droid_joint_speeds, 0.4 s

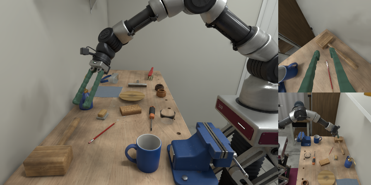R joints -2 50 -6 72 54 49 86, 765 126 180, 33 54 -77, 86 -51 0, 36. Torso joints 271. Camera 563 606 413, 0 -93 -37, -100 -1 2

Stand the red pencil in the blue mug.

[-0.22, 0.46, -0.24, -0.40, -0.36, 0.09, 0.34, 0.62, 0.000]
